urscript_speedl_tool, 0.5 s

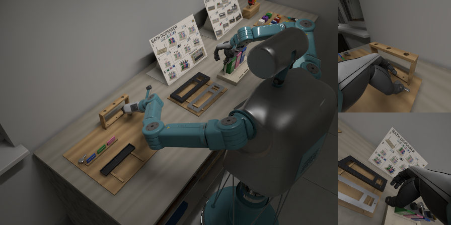R 292 915 1294, 0 100 0, -65 0 76, 35, tips 15 22 124, 24 72 125, 7 72 125. L -208 1083 1080, -21 77 60, 94 0 33, 21, tips 15 -22 124, 16 -72 126, 6 -44 74. Base. Camera 1139, 0 72 70, 100 -1 0

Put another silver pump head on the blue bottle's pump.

speedl(in_tool([0.000, 0.000, 0.000, 0.00, 0.00, 0.00]), a=5) # right
rq_move(161) # right
set_thumb([0.000, 0.000, 0.000]) # right
set_index([0.000, 0.000, 0.000]) # right
set_middle([0.000, 0.000, 0.000]) # right
speedl(in_tool([-0.038, 0.002, 0.046, 0.00, 0.00, 0.00]), a=5) # left
rq_move(200) # left
set_thumb([0.000, 0.000, 0.000]) # left
set_index([0.000, 0.000, 0.000]) # left
set_middle([0.000, 0.000, 0.000]) # left
set_base([0.000, 0.000, 0.000])
